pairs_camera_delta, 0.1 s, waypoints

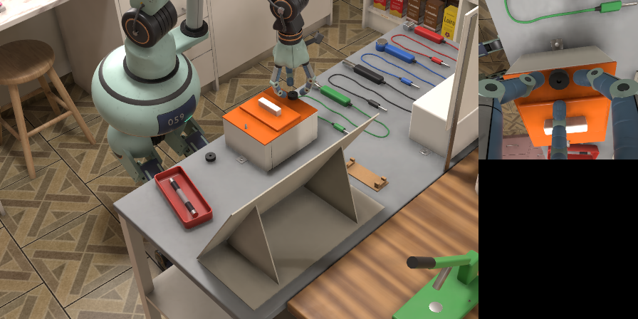R 136 -185 1802, 7 74 67, 8 67 -74, 40, tips 0 -27 146, 26 14 146, -23 15 146. Base. Camera 1218, -7 -74 -67

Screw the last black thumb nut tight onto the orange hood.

position x=-29 y=-9 z=-27 rotation rx=-1.0 ry=-10.8 rz=-9.9 grip=+3 thumb thumb_x=+0 thumb_y=-2 thumb_z=+0 index index_x=+1 index_y=+1 index_z=+0 middle middle_x=-2 middle_y=+0 middle_z=+0 | base forward=+0 left=+0 turn_left=+0.0
